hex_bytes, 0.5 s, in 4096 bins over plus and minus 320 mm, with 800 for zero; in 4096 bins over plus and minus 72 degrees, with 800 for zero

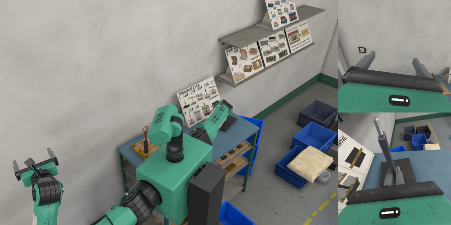R 437 1443 1911, 54 50 68, 78 0 -63, 8. L -516 774 778, -56 7 83, 83 2 56, 110. Base. Camera 1519, -1 59 81, 100 1 0

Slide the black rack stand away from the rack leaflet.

7218536818007D67FDFCC7FD7F77FB8008008000007FF802800
